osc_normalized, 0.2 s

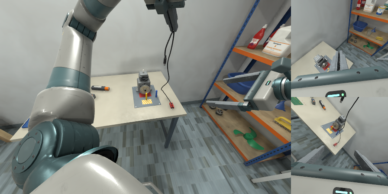R 580 19 375, 37 67 -64, 91 -13 39, 128. L 601 290 583, 75 4 -66, 9 -99 4, 5. Camera 121 53 645, 57 47 -67, 64 -77 0

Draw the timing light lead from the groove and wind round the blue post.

[0.000, 0.000, 0.000, 0.000, 0.000, 0.000, -1.00, -0.187, 0.199, -0.184, 0.000, 0.006, 0.036, 1.00]
